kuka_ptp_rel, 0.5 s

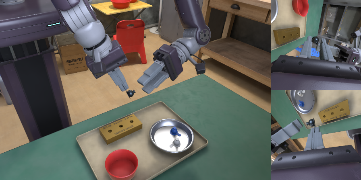R joints -36 39 22 90 -121 -15 1, 435 142 181, 15 39 -91, -33 -85 -41, 0. L joints 26 69 3 82 -123 -77 -71, 477 192 183, 2 -91 -42, -7 -42 90, 26. Torso joints 815. Camera 860 -134 531, -64 49 -59, 61 80 0

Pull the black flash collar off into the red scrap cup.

R: PTP_REL {A1 -0.01, A2 -0.01, A3 0.00, A4 0.01, A5 -0.04, A6 0.01, A7 0.05}
R: GRIP(0.0)
L: PTP_REL {A1 -0.09, A2 -0.33, A3 0.14, A4 0.40, A5 0.12, A6 0.14, A7 -0.16}
